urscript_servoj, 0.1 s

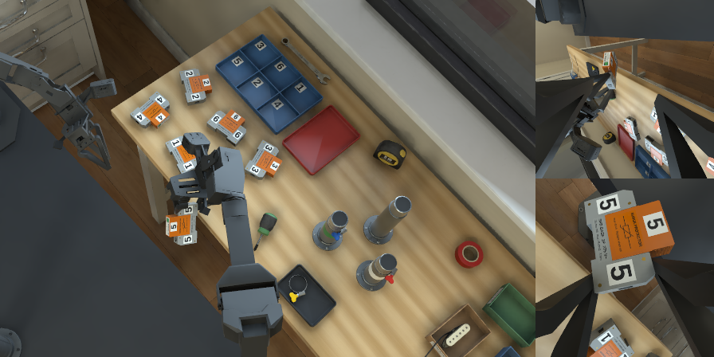R joints 53 29 75 24 85 -16, 268 -53 88, -41 13 -90, -82 39 43, 47. L joints 57 -19 134 56 28 -2, 200 116 164, 6 -79 -61, 32 59 -74, 58. Camera -3 -383 1352, 33 19 -93, 71 -70 11
servoj([0.9290, 0.5009, 1.3154, 0.4194, 1.4892, -0.2808]) # right
rq_move(73) # right
servoj([0.9880, -0.3325, 2.3335, 0.9707, 0.4835, -0.0404]) # left
rq_move(31) # left

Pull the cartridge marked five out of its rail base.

servoj([0.9063, 0.5771, 1.2573, 0.5400, 1.6045, 0.0345]) # right
rq_move(112) # right
servoj([0.9968, -0.2499, 2.2599, 0.9427, 0.5505, -0.3267]) # left
